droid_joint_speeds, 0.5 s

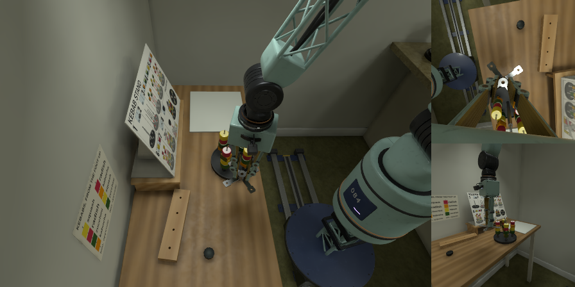R joints 14 27 130 2 23 -77, 580 -131 176, 1 1 -100, 87 -49 0, 28. Torso joints 158. Base. Camera 821 286 874, -20 -61 -77, -96 26 5

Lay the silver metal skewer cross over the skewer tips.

[0.32, -0.14, -0.11, -0.02, 0.24, -0.71, 1.00, 0.000, 0.000, 0.000, 0.000]
